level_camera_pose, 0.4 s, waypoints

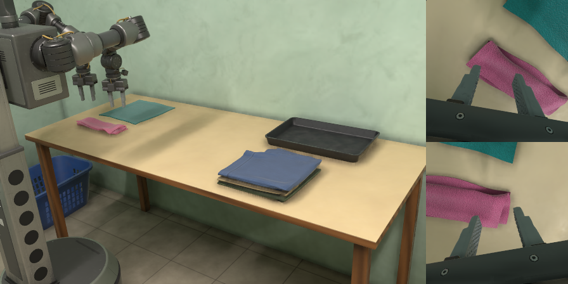R -490 671 2075, 0 100 1, 97 0 -24, 48. L -663 670 2201, 0 100 0, 97 0 -24, 48. Base. Camera 797, -2 39 92, 100 6 0
R378668769500600501597500476048 L334668800500600500597500476048 B500500500

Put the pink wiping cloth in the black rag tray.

R374667765500600500582500442048 L332666796500600500582500442048
